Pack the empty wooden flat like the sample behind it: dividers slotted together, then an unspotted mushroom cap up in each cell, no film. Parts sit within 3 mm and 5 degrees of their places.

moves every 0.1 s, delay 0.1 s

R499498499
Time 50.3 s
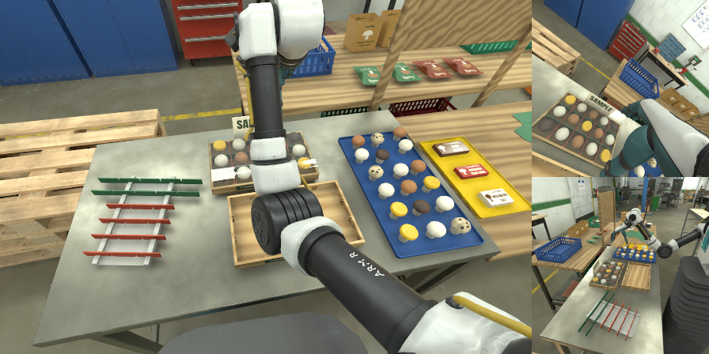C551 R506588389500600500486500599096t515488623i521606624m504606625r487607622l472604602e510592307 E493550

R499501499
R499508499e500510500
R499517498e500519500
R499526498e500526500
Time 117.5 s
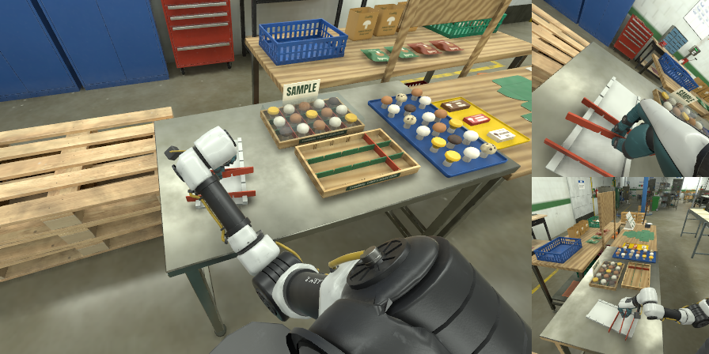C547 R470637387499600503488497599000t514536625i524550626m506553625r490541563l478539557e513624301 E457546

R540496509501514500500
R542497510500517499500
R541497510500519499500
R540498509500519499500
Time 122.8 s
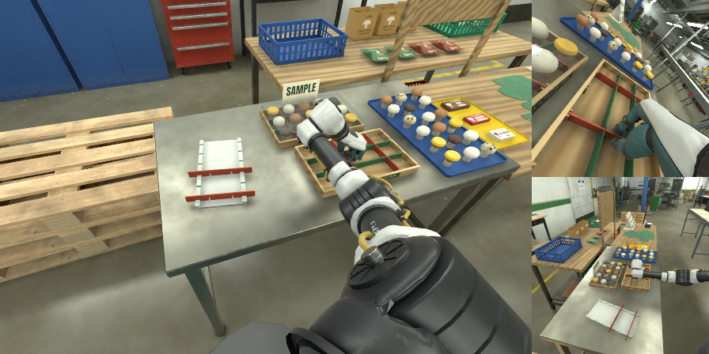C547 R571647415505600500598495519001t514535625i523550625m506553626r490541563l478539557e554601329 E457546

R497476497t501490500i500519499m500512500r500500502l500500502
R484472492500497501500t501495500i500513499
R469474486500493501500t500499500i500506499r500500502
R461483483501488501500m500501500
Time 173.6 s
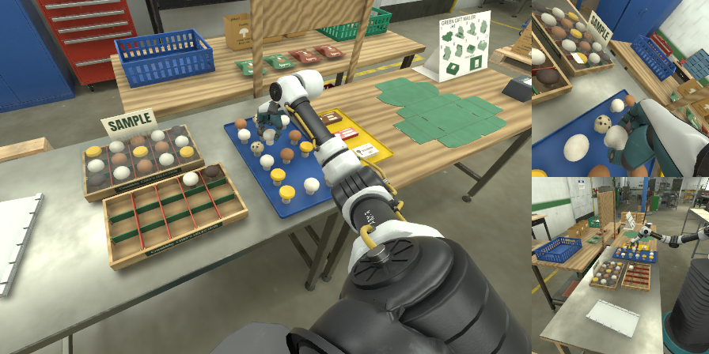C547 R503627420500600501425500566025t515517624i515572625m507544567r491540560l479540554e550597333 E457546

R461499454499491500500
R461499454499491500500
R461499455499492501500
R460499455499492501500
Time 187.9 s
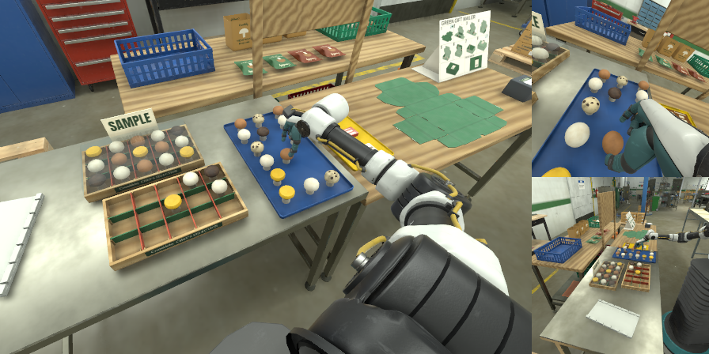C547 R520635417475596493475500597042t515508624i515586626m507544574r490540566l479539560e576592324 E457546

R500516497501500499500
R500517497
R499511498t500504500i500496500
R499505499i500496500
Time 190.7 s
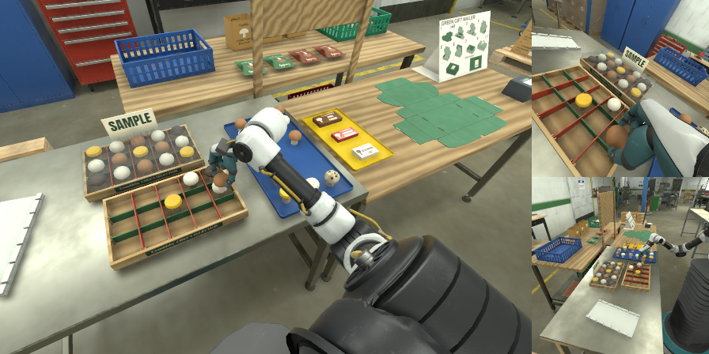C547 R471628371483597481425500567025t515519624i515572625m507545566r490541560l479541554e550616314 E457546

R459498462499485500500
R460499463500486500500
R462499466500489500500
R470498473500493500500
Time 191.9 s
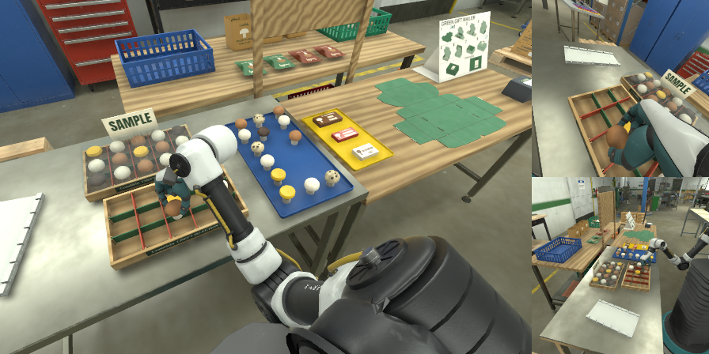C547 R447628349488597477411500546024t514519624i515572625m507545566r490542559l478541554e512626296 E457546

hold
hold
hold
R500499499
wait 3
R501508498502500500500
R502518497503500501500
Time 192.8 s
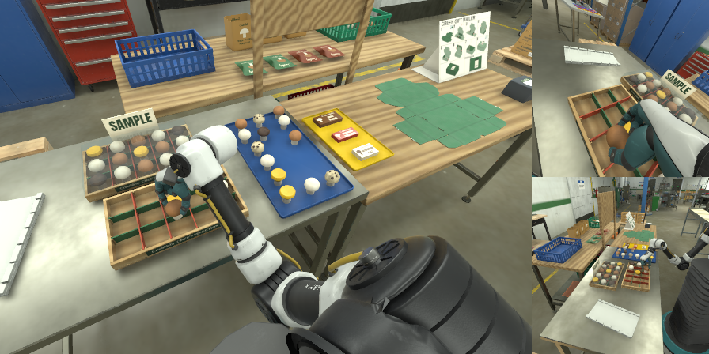C547 R447628349488597477411500546024t514519624i515572625m507545566r490542559l478541554e512626297 E457546

R502526496
R501527497502500501500t502506499
R500522499
R500515499501500501500
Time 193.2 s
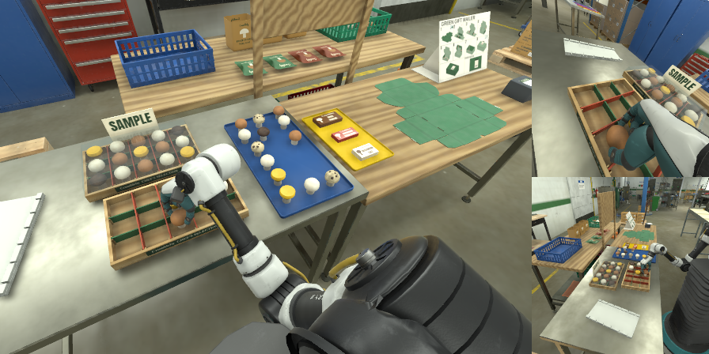C547 R447639349487597480411498546024t514519624i515572625m507545566r490542559l478541554e515629291 E457546

R500507499
hold
Rt500505499
hold
hold
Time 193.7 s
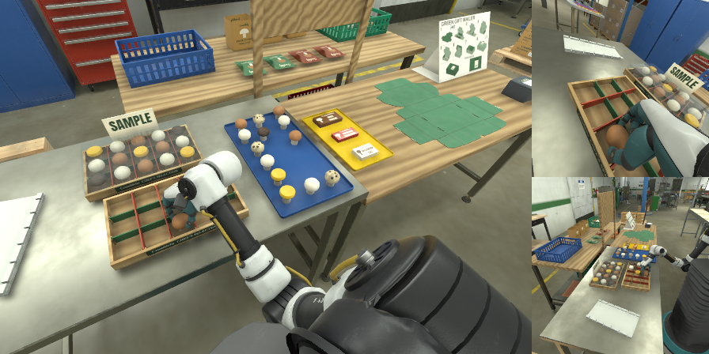C547 R447642349486597480411497546024t515519624i515572625m507545566r490542559l478541554e517629290 E457546

Rt500503500i501497500
R500499499t500500501i500500501
Rt500498500i500502500
R500496499t500496500i500504500
R501486500t500489500i500511499m500500502r500500502l500500501
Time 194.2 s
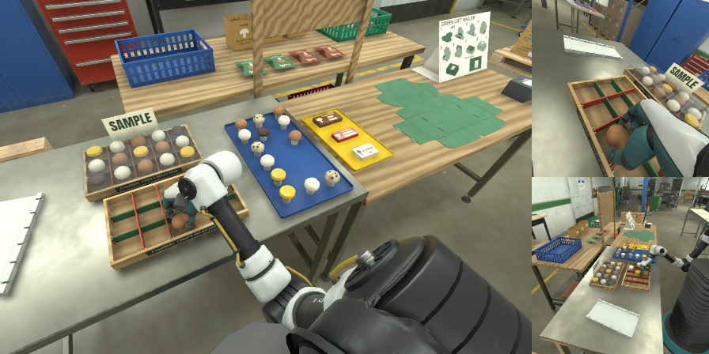C547 R447642349486597480411497546027t515518624i515574626m507545566r490542559l478541554e517629290 E457546

R504476504i500512499m500499505l500500502
R515475517500502499500t500494500i500508500m500499505l500500503
R528481530501505499500t500498500m500499505r500500502l500500502
R536489539501509498500r500500502l500500502
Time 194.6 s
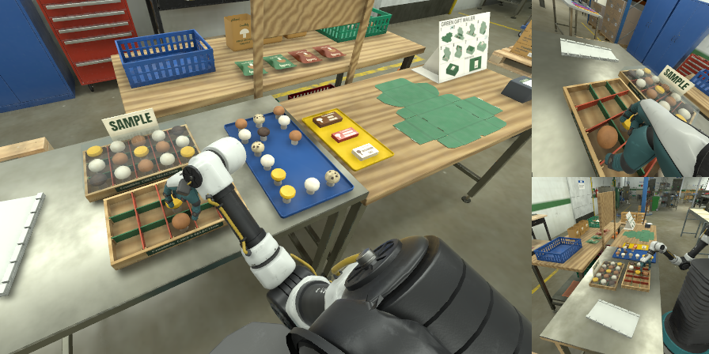C547 R452634354487597481412498548041t515508624i515586625m507544571r490542561l478541556e519628296 E457546

R538495541501513497500m499500502r500500502
R538498542502515497500r500500502
R538498541502516497500r500500502l501500501
R538498540502516496500m500500501
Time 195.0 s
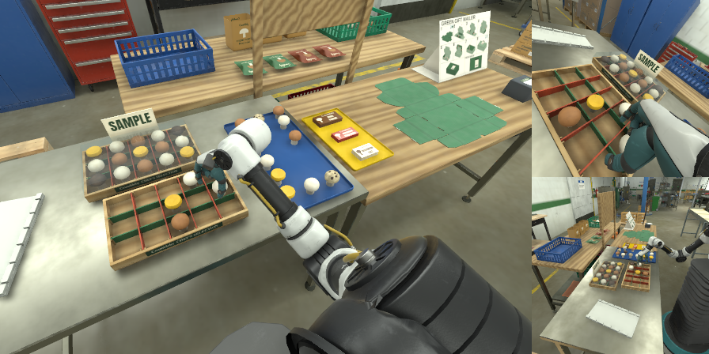C547 R467633371487598485422499563041t515508624i515586626m506543574r490542564l478541558e537622309 E457546

R538498541502516496500r500499501
R537499541502515496500r500499501l500499501
R538498542502516496500
R538498542503516496500r500499501
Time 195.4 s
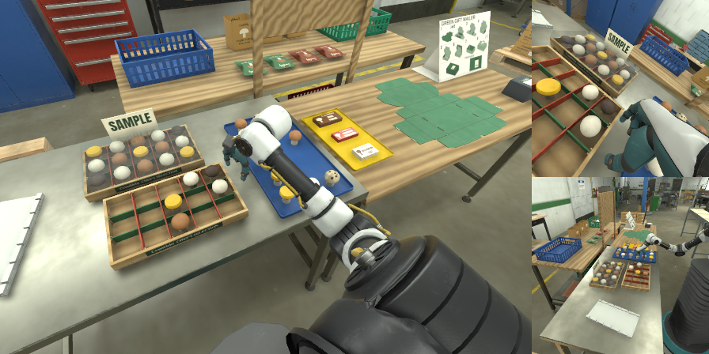C547 R483633389489599489438502579041t515508624i515586626m506543574r490541565l478540559e550615317 E457546

R538498541503516496500
R537498541502515496500
R537498541502516496500
R538498542503516496500
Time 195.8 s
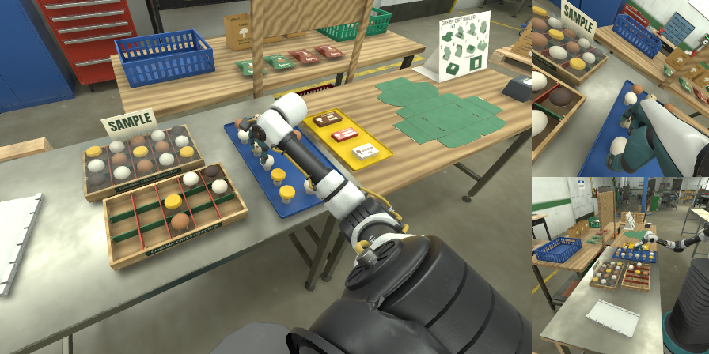C547 R499633407493600494458502591041t515508624i515586626m506543574r490540566l478540559e554608322 E457546

R537498541503516496500
R537498541502515496500
R537498541502515496500
R536499540502513497500
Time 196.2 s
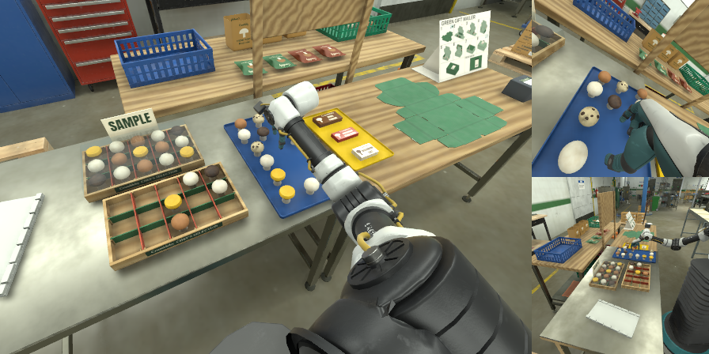C547 R515633425497600497479502598041t515508624i515586626m506543574r490540566l478540559e551603328 E457546

R534500538502511497500
R526503529502506498500
R517505519
R509503508501501499500
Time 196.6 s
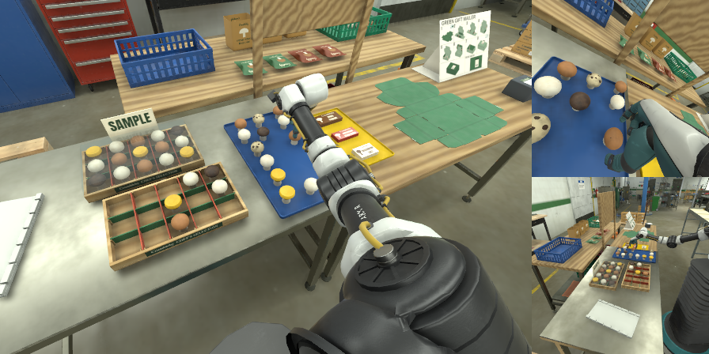C547 R528634440499600499492501600041t515508624i515586626m506543574r490540566l478540559e542595336 E457546

hold
R499498498
hold
hold
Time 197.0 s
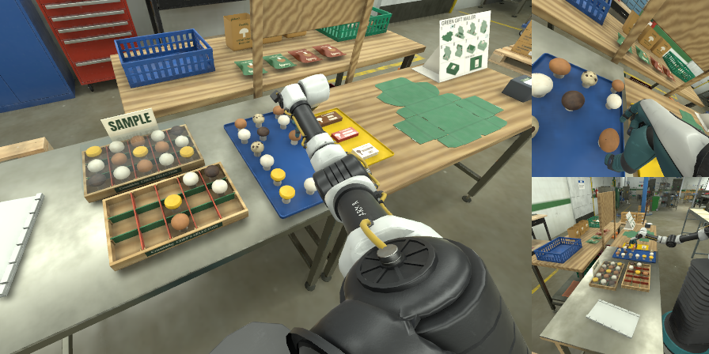C547 R529635442500600500493500600041t515508624i515586626m506543574r490540566l478540559e540593337 E457546

hold
R500498498
hold
R500497497
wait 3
R500508498t500505500i500496500
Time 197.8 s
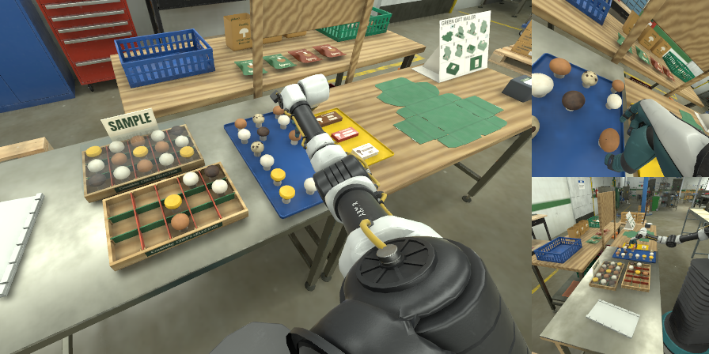C547 R529635441500600500493500600041t515508624i515586626m506543574r490540566l478540559e540593337 E457546

R500517498500499500500
R500519497i500496500
R500511498t500504500i500496500
R500504498501500500500i500495500
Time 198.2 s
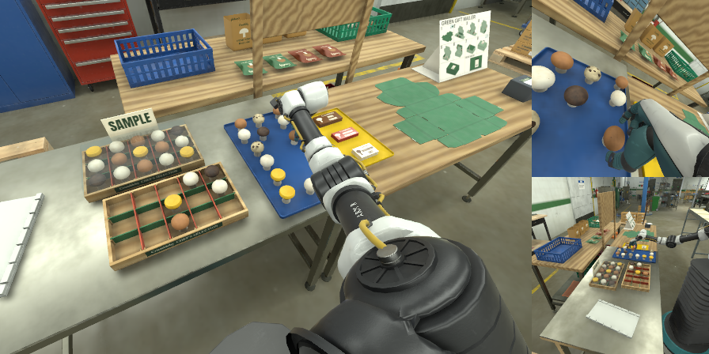C547 R529641441500600499492501600035t515512624i515582626m506543574r490540566l478540559e539594337 E457546

Rt500503500i500495500
Rt500503500i500495500
Rt500504500i500495500
Rt500504500i500494500
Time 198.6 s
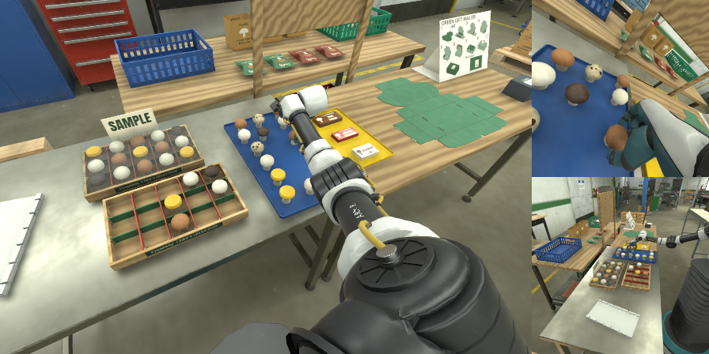C547 R529642441500600500492500600029t515516624i515576626m506543574r490540566l478540559e539595336 E457546

Rt499500500i500497500
Rt500504499i500495499m500500499r500500499
R500496498t500506499i500494499m500500497r500500497l501500498
R500487497t501508499i501493499
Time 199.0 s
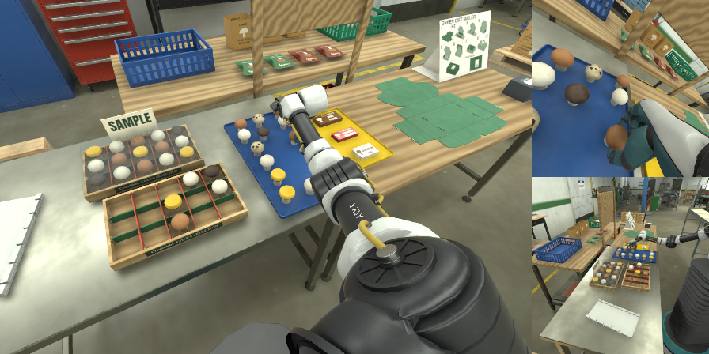C547 R529642441500600500492500600027t515517624i515573626m506543574r490540565l478540559e539595336 E457546

R499477497m500500497r500500497l501501497
R494466492500499500500m500500497r500500497
R486462485500497500500i500494499m500500497l500500498
R475471474500492500500m500500497r500501498l500500498
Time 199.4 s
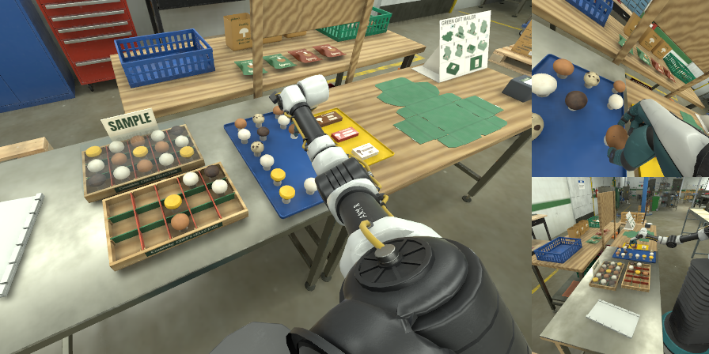C547 R527633440500600500491500600025t515518624i516573626m506543570r490540562l479540556e541595336 E457546

R465484465500488500500
R459495460499484500500m500501498r500501498
R457498460499482501500
R456499459499481501500
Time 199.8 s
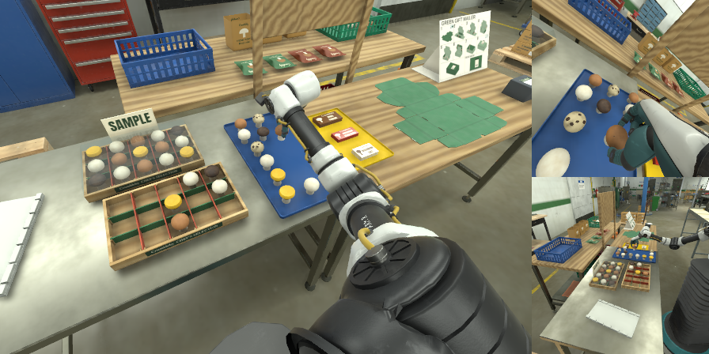C547 R513627426501600501473500596025t515518624i515573626m506544567r490541560l478540554e548600331 E457546

R457499459499482500500
R457499459500481500500
R457499460500481501500
R458499460499482501500
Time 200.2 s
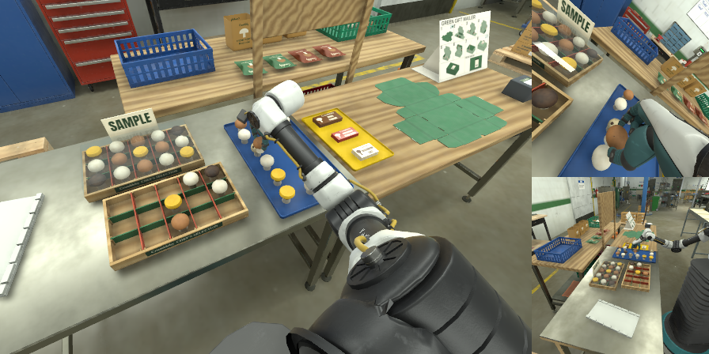C547 R496627410501600501449499586025t515518624i515573626m506544567r490541559l478540554e548607326 E457546

R458498461499482500500
R457498460500482500500
R457498460500481500500
R458499460500482500500
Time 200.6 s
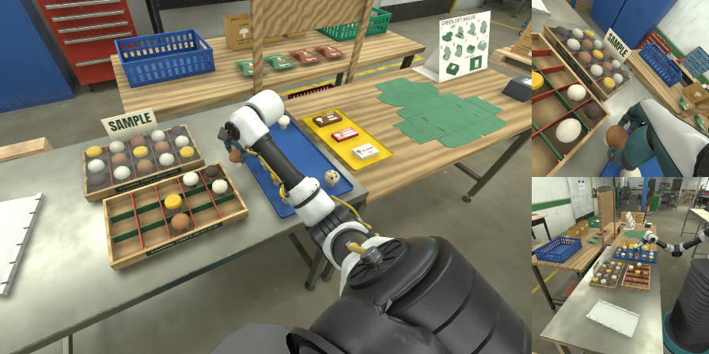C547 R478627394500600501429500570025t515518624i515573626m506544567r490541559l478540554e540614320 E457546

R459498461500482500500
R459498461499484500500
R462498464499487500500
R469499470500491500500
